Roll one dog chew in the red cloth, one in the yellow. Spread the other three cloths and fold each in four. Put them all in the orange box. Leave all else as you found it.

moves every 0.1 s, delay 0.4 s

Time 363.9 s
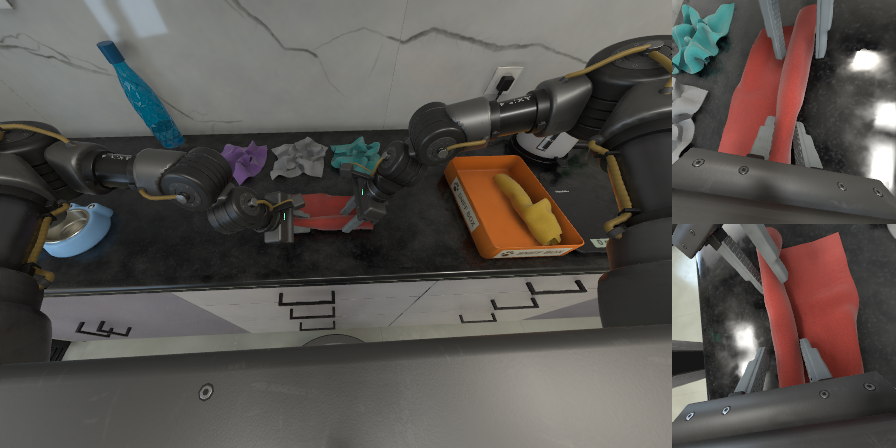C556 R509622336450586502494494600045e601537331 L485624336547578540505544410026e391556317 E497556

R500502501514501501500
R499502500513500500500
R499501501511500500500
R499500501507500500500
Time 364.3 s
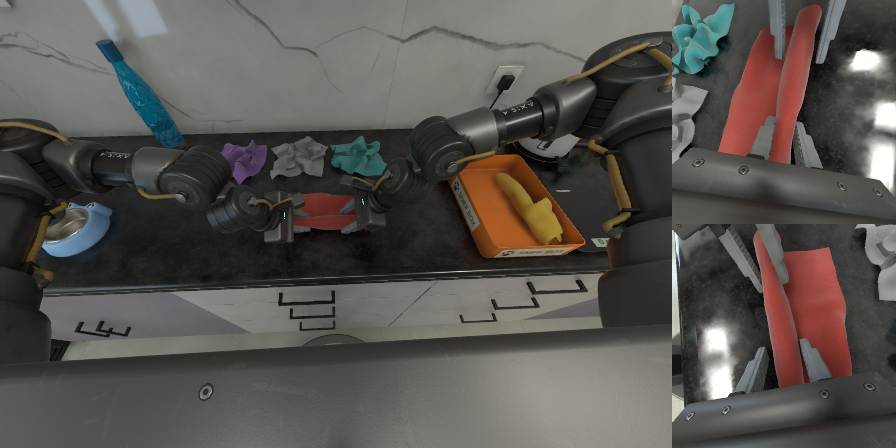C556 R509622337449583521494473596045e601538332 L485623336547578540505544410026e391556317 E497556

hold
hold
hold
R500500500500500500496
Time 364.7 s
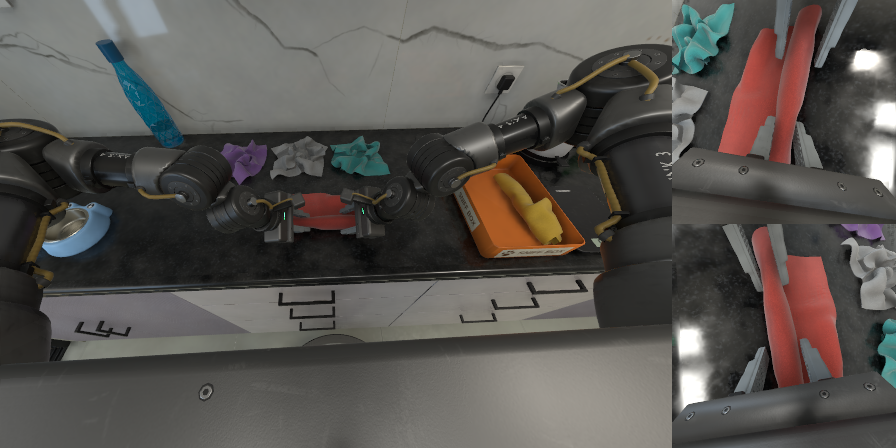C556 R509623337448579534495457590045e599541332 L485623336547578540505544410026e391556317 E497556

hold
hold
R500500500500500500496
R500500500500500500496
R500500500500500500496
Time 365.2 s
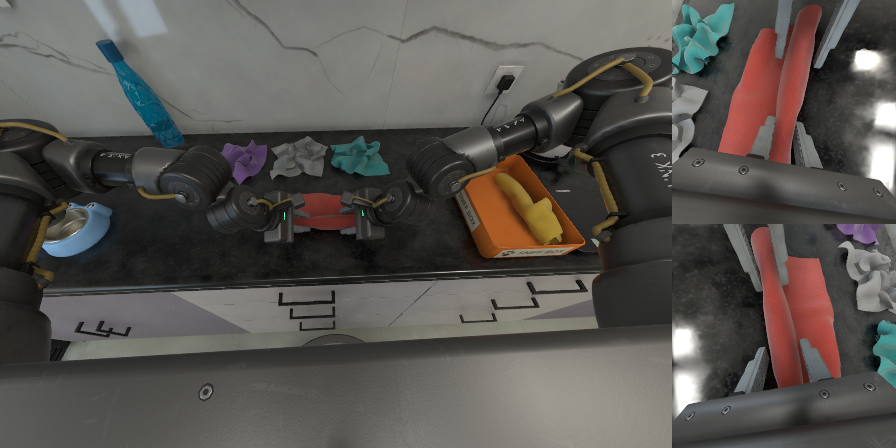C556 R509623337448578535495456590045e599541332 L485623336547578540505544410026e391556317 E497556

R500500499500500500496
R500500499500500500496
R500500500500500500496
R500500500500500500496
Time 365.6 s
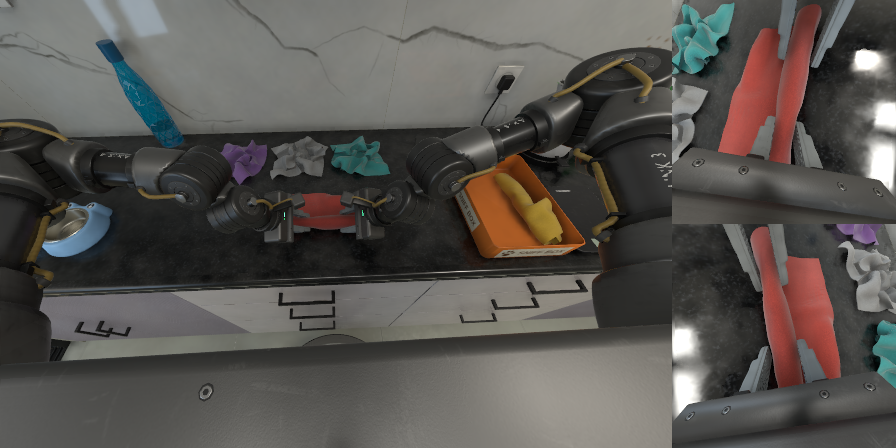C556 R509623337448578535495456590034e599541332 L485623336547578540505544410026e391556317 E497556

R500500500500500500496
R500500499500500500496
hold
R500500499500500500496
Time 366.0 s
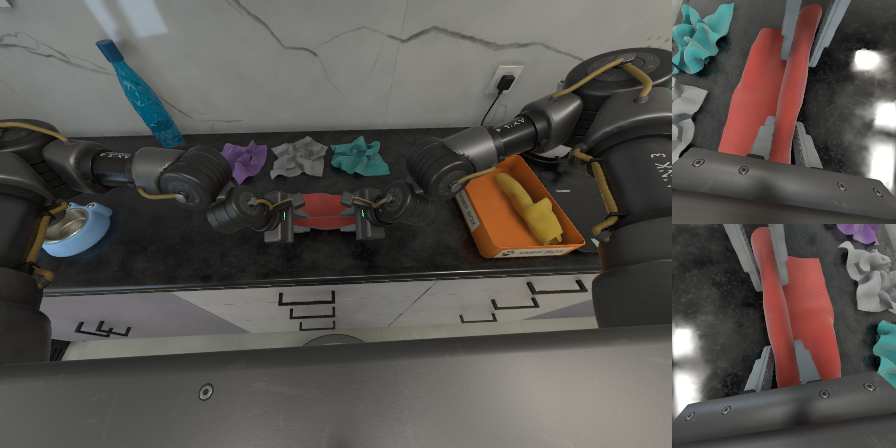C556 R509623337448578535495456590027e599541332 L485623336547578540504544410026e391556317 E497556

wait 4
R500500499495499500500 L500500500496500499500
R500501499490499500500 L500500500491500499500
R500500500486499500500 L500500500486500499500
R500501499484499499500e500490499 L500500500484500499500
